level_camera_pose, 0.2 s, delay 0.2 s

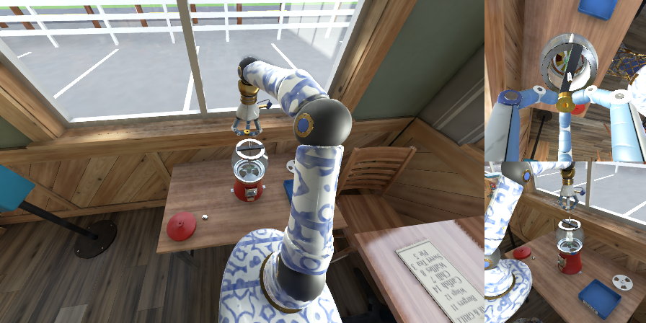R 21 443 550, -1 100 0, -13 0 -99, 24, tips 0 -20 131, 17 10 131, -18 10 131. Base. Head -7 49. Camera 883, 0 75 66, 100 0 0
R505611388499600500487500401024t500500500i500500500m500500500 B500500500 E500500

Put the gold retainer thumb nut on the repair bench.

R488620390498600500478499403009t500506497i492496495m509495494
